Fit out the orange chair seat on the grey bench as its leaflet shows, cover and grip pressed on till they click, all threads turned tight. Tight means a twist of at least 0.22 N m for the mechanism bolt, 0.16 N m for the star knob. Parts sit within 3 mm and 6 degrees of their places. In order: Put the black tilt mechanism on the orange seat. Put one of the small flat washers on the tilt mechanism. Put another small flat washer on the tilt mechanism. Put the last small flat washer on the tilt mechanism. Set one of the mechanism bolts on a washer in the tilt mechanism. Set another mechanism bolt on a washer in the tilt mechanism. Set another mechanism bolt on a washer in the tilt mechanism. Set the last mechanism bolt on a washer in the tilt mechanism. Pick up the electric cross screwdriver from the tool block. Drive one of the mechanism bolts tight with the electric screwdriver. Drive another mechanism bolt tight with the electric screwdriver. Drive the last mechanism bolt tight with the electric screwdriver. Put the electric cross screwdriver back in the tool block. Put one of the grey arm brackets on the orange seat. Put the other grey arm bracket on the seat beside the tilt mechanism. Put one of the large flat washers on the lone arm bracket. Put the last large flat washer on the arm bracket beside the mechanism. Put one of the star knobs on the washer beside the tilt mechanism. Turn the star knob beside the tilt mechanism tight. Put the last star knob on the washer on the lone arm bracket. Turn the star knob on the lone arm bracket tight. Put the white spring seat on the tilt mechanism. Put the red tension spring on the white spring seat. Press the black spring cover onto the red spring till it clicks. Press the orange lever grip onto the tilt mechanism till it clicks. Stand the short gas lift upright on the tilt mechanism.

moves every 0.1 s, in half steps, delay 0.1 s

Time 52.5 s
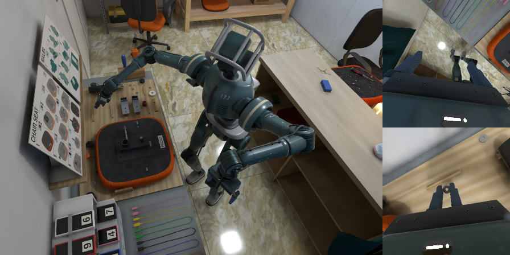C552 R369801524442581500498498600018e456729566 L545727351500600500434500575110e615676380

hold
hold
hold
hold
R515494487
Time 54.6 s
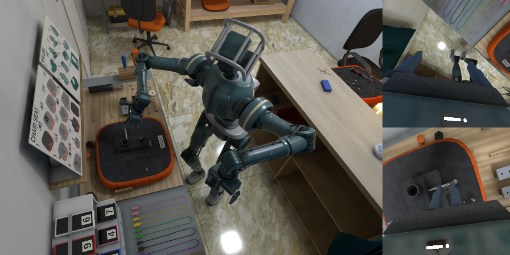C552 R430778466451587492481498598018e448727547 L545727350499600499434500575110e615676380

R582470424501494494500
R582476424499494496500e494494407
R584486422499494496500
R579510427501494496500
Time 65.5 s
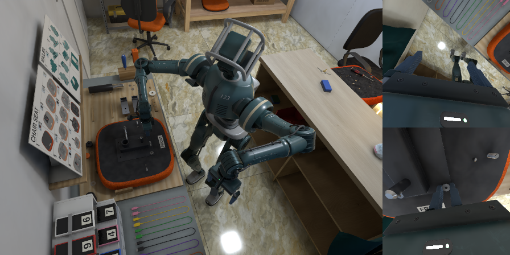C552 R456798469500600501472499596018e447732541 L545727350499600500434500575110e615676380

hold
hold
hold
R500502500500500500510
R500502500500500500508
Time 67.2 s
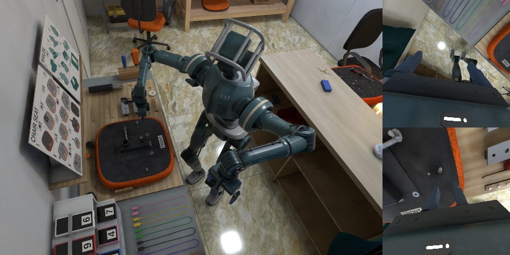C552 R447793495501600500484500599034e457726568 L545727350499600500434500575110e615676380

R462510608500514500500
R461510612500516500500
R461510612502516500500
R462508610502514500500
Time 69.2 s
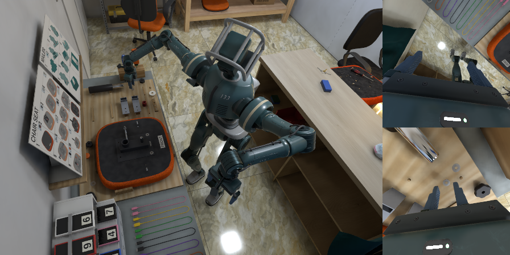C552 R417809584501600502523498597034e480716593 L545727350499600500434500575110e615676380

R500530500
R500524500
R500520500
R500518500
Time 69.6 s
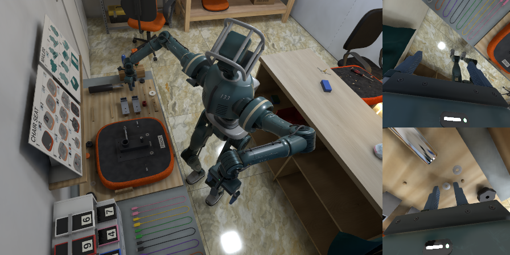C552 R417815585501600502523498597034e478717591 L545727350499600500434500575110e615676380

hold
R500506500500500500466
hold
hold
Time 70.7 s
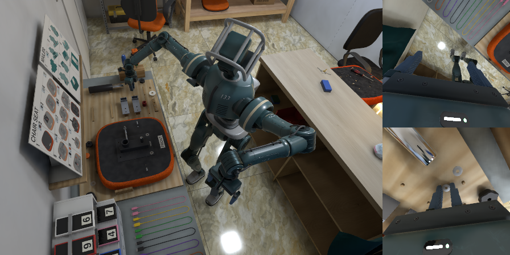C552 R417817585500600502524498597019e477718591 L545727350499600500434500575110e615676380

R500468500
R501452494
R502444470500494500500e523494515
R503442439500484500500
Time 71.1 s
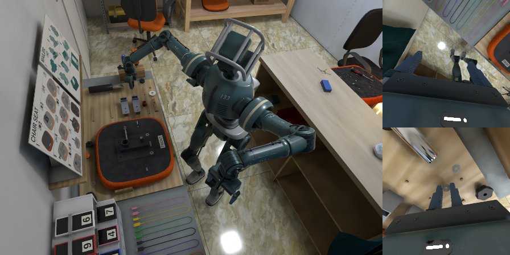C552 R417810584500600502524498597019e480716593 L545727350499600500434500575110e615676380

R503450409500478500500
R505462391500474498500
R505470382500472498500
R504470378498470500500
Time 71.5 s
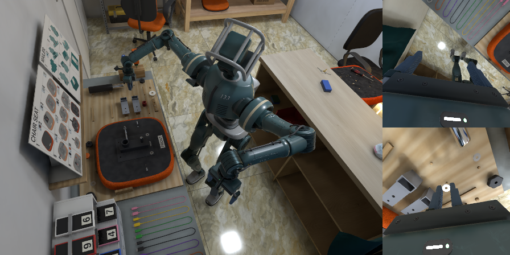C552 R418800566500600502509498600019e481716593 L545727350499600500434500575110e615676380

R505470382498470500500
R505472382500472500500
R505472382500472500500
R505472380500470500500
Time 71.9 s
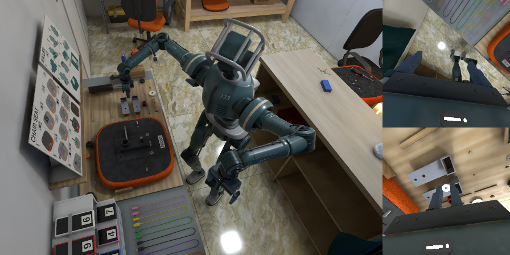C552 R419794540500600501487499599019e472719587 L545727350499600499434500575110e615676380

R505472382500472500500
R505470382498472500500
R505470382498472500500e444506427
R505472382500472500500e448504419
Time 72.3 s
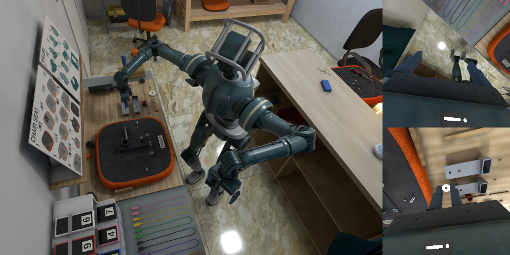C552 R420787513500600501465499594019e461723575 L545727350499600499434500575110e615676380

R503470380500470500500e452508412
R505472380500470500500e457504407
R505472382500472500500
R505470380500472500500
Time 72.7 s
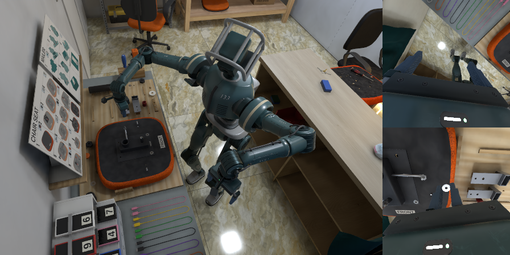C552 R421781487500600501446499584019e450724555 L545727350499600499434500575110e615676380

R505472382498472502500
R505472382498472502500
R505476380500470500500
R506484378500470500500
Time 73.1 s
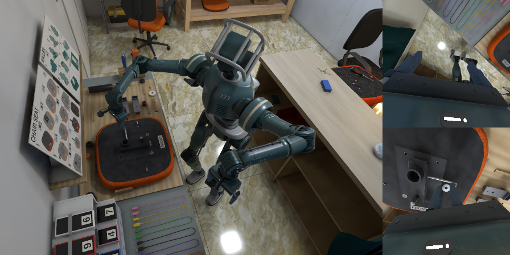C552 R422775461500600501429500571019e445723532 L545727350499600499434500575110e615676380

R505506382498472502500e514494386
R505530391498474502500
R503562419500480502500
R501586449500488502500
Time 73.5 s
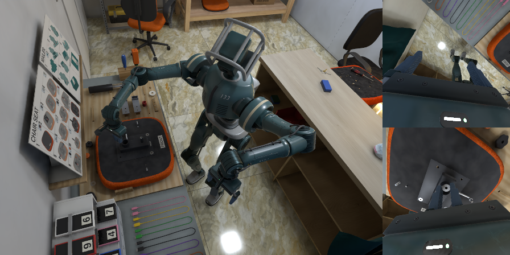C552 R423776436501600501416500554019e448722506 L545727350499600499434500575110e615676380

R499578477500494502500
R499556496
R500528502498500500500
hold
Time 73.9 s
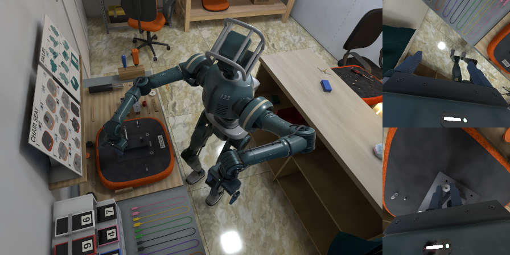C552 R424791429500600501412499548019e452730497 L545727350499600500434500575110e615676380

hold
R500500500
R500502500
R500512500
R500524500
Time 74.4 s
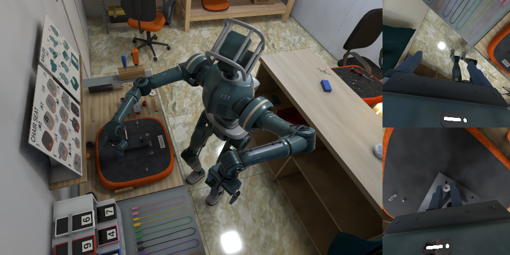C552 R424792429500600500412500548019e452730498 L545727350499600500434500575110e615676380

R500528500
R498526500502500500500
R498522500
R500516500
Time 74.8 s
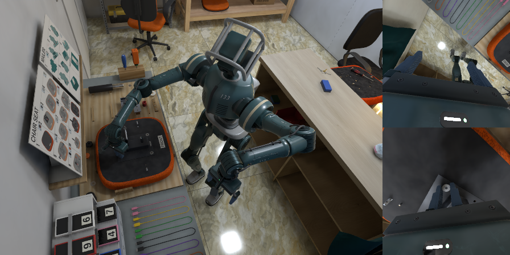C552 R424798429500600501412500548019e453733497 L545727350499600500434500575110e615676380

hold
R500502500
hold
hold
R500502500500500500510
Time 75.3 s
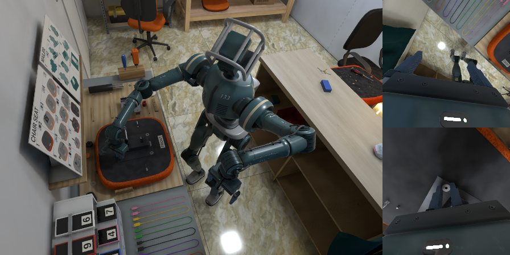C552 R424800429500600501412499548019e453734496 L545727350499600500434500575110e615676380

R500502500500500500507
hold
hold
R500492500
R500472500
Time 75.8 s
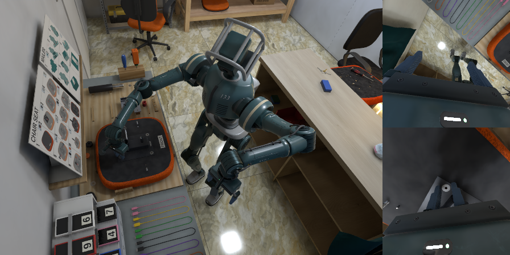C552 R423800429500600501412499548026e453734496 L545727350499600500434500575110e615676380

R500442500500500500508e490466506
R500418500
R498414518500502500500
R497426551500504500500
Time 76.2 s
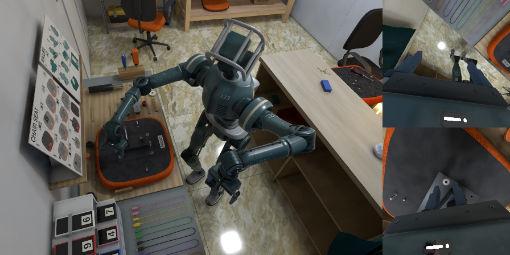C552 R423788429500600501413499548034e452728498 L545727350499600500434500575110e615676380

R492452584500508500500
R491484609500510498500
R491508617500512498500e484502619
R491518619500512500500e493502617
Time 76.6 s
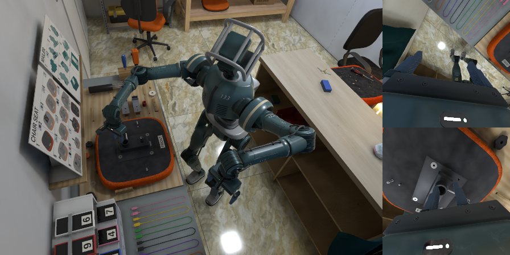C552 R422778445500600501415499553034e446724516 L545727350499600500434500575110e615676380

R491522617500510500500e503504611
R491524619500510498500
R491524619500510498500
R491522619500510498500
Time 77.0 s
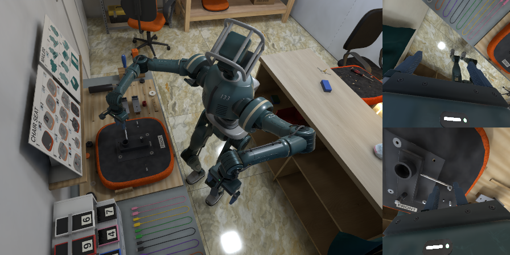C552 R420782471500600501420500560034e446725541 L545727350499600500434500575110e615676380

R491522619502512500500
R492522615500512500500
R492522615500510500500
R491524617500510498500
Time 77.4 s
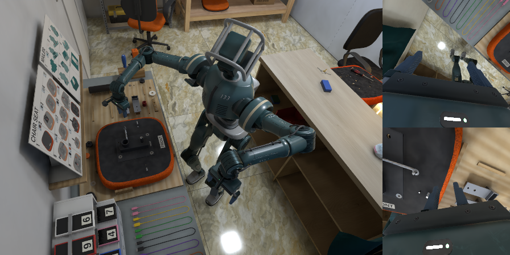C552 R418786497500600501425500566034e453725563 L545727350499600500434500575110e615676380

R491524617500510498500
R491522619502510500500
R491522617502510500500
R491522617500512500500
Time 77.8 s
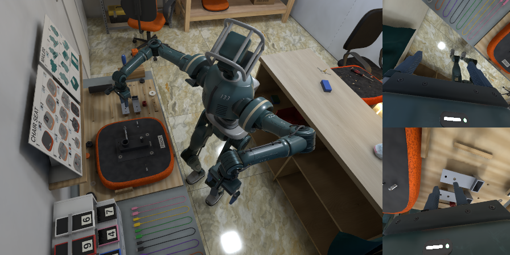C552 R416791524500600501430499572034e464722579 L545727350499600500434500575110e615676380

R491522619500512500500
R491522617500510500500
R491524619500510500500
R491522617502512500500
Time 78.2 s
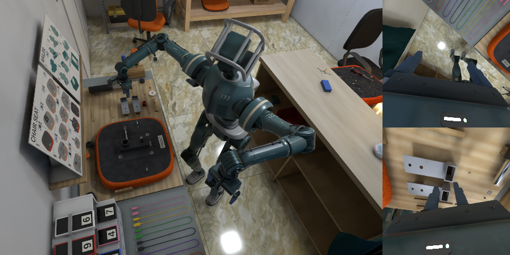C552 R414796550500600501437500577034e473718588 L545727350499600500434500575110e615676380

R492524615502512500500e523496517
R491526617500510500500e517502514
R490526610500510500500
R490530602500510500500
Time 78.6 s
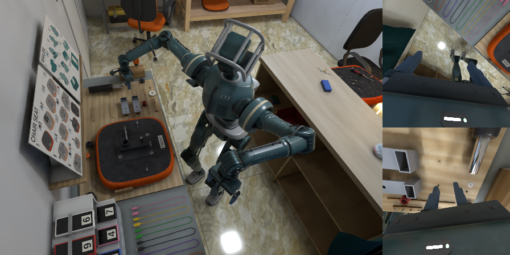C552 R412801575501600501443499582034e479717592 L545727350499600500434500575110e615676380

R494534583502508500500
R495532552
R496524526
hold
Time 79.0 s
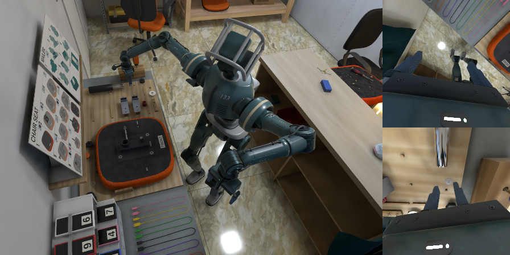C552 R411808593501600502448499585034e477718591 L545727350499600500434500575110e615676380

hold
hold
hold
R500516500
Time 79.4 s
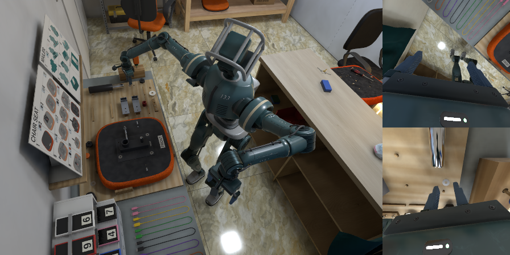C552 R411809594500600502448499585034e476718590 L545727350499600500434500575110e615676380

R500528500
R500530498
R500524500
R500520500
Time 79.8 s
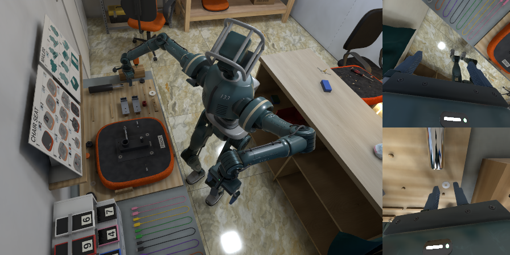C552 R411814594500600502448499585034e474719589 L545727350499600500434500575110e615676380

R500518500
R500512500
R502506500500502500500
hold
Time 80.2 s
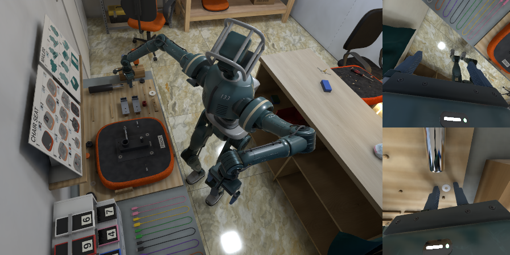C552 R411817594500600502448499585034e473720587 L545727350499600500434500575110e615676380

R500506500500500500466
hold
hold
hold
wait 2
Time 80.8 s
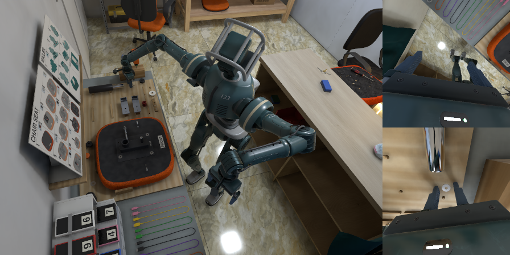C552 R411817594500600502448499586030e473720587 L545727350499600500434500575110e615676380

hold
hold
hold
hold
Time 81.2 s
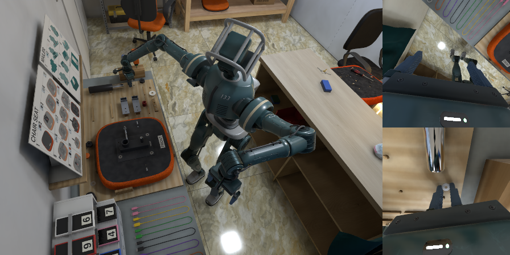C552 R411817594500600502448499586018e473720587 L545727350499600500434500575110e615676380

R500496500500500500506
R500486500
R500468500
R500454498
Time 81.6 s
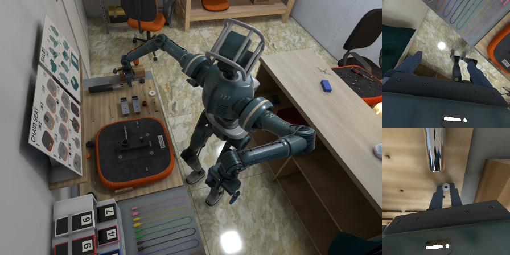C552 R411815594500600502448499586018e474720588 L545727351499600500434500575110e615676380

R503440488500502500500
R502430472500506500500
R501440437500514498500
R504460405500520498500
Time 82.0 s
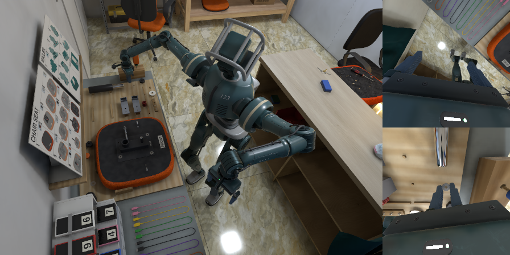C552 R411803591500600502450499587018e479716592 L545727350499600500434500575110e615676380

R504474386500524500500
R505480384500526500500
R505484384498526500500
R505486384498524500500
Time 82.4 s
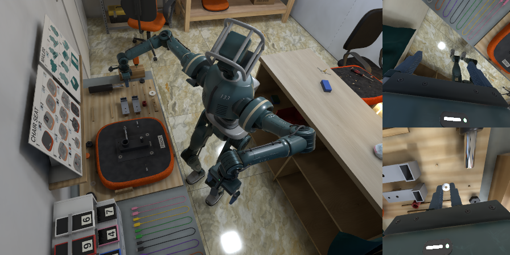C552 R412796568500600502466498594018e478716591 L545727350499600500434500575110e615676380

R505486382498524500500
R505486384500526500500
R504486386500526500500
R505486384500526500500
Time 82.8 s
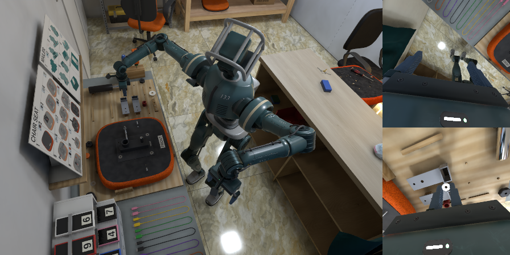C552 R413793543500600502484498599018e471719586 L545727350499600500434500575110e615676380

R505484382498524500500
R505484384498524500500e451514442
R505486384500526500500e451512432
R504484386500526500500e453508426
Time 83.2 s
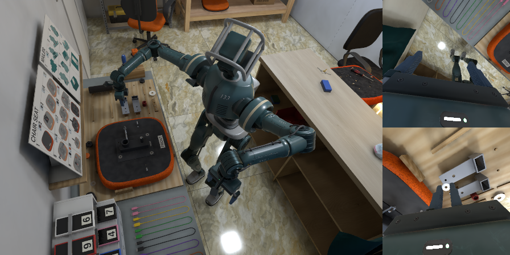C552 R414790517500600501502499600018e460724574 L545727350499600499434500575110e615676380

R506488387500524500500
R505484384500524502500
R504486386500526502500
R505486384498526500500
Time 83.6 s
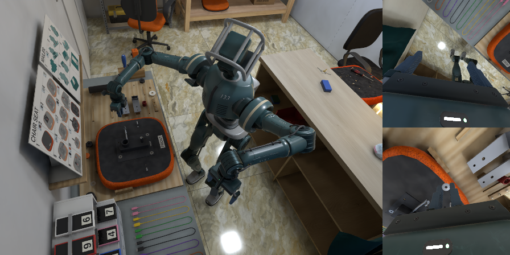C552 R415787492500600501521499598018e451726557 L545727350499600500434500575110e615676380

R505490384498524500500
R505496384500524500500
R504510395500522500500
R503522409500520502500e499506412
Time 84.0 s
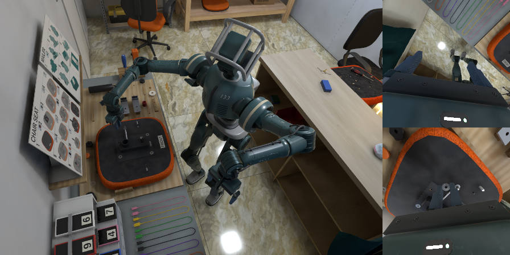C552 R416785467501600501539499592018e446728534 L545727350499600499434500575110e615676380

R502532443500512502500
R501532476500506502500
R501524496
R500508500
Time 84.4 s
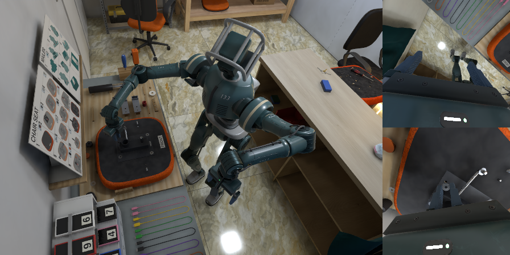C552 R417791453500600502548499587018e446730521 L545727350499600500434500575110e615676380

hold
R500500500
R500502500
R500512500
R502524498
